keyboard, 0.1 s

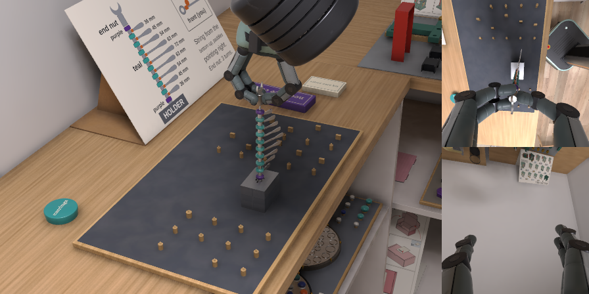R 876 -110 1089, 12 39 91, -99 -5 16, 126, tips 0 -75 146, 12 74 147, -12 74 147. L 40 517 966, -7 100 1, 87 7 -50, 0, tips 0 10 129, 12 -7 130, -12 -9 131. Base. Camera 1537, -2 53 85, 100 5 0

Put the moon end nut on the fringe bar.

L> d1 f2 x1
